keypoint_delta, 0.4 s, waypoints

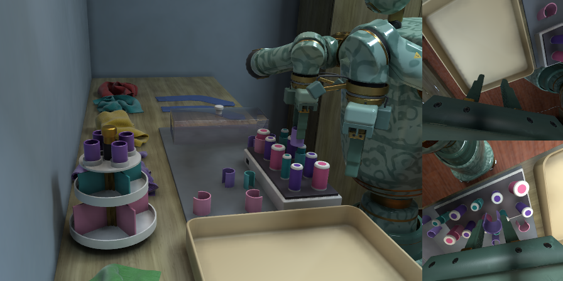R 242 372 1047, 0 100 0, 5 0 -100, 35. L 268 310 702, 0 100 -1, 41 1 91, 37. Base. Camera 1331, 1 36 93, 100 -4 0

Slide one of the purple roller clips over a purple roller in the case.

R535505484494501488508501511 L500500500 B500500500
